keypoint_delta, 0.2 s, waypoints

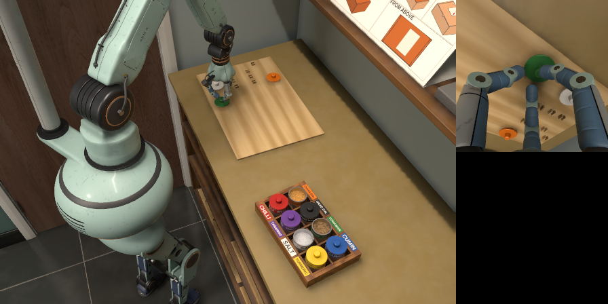R -57 1028 1174, 0 100 -1, -42 1 91, 23, tips 0 -20 146, 17 10 147, -17 10 147. Base. Camera 1090, -3 75 66, 100 4 0

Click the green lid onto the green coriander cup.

R494510515502500497498499505t500500500i500500500m500500500 B500500500
